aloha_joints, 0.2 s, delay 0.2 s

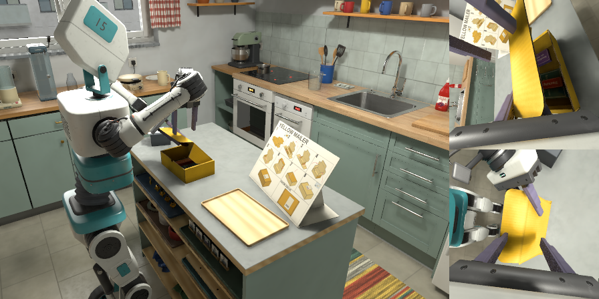R joints 119 10 -105 86 -56 79 -23, 426 26 225, -4 10 -99, 100 5 -4, 88. L joints 106 63 -121 139 -141 40 2, 445 115 135, 58 -47 -67, -77 -3 -64, 35. Torso joints 396. Base. Camera -203 -1300 808, 49 76 -43, 84 -54 0
[1.844, 1.100, -2.104, 2.425, -2.458, 0.701, 0.034, 0.27, 2.086, 0.176, -1.840, 1.507, -0.974, 1.374, -0.402, 0.69, 0.396, 0.000, 0.000, 0.000]

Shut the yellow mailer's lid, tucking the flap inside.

[1.849, 1.100, -2.108, 2.422, -2.445, 0.700, 0.024, 0.39, 2.068, 0.174, -1.849, 1.524, -0.992, 1.350, -0.399, 0.69, 0.396, 0.000, 0.000, 0.000]
